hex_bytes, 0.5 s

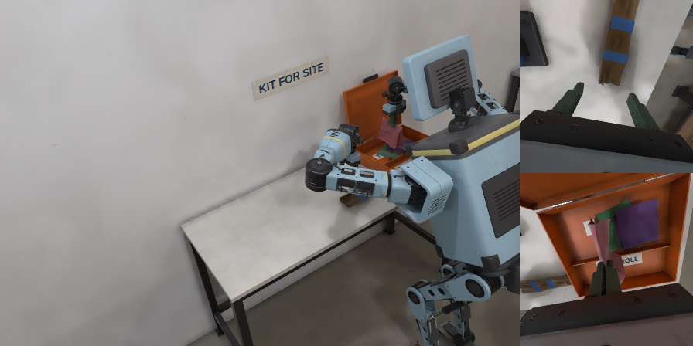R 528 1018 1774, 0 100 -1, 85 0 53, 4. L 253 1066 1473, -1 100 0, 46 0 -89, 76. Base. Camera 1213, -7 56 82, 99 13 0

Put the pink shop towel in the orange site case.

8C59369EC7F08037FFF1D8008008008008008004E6800800800
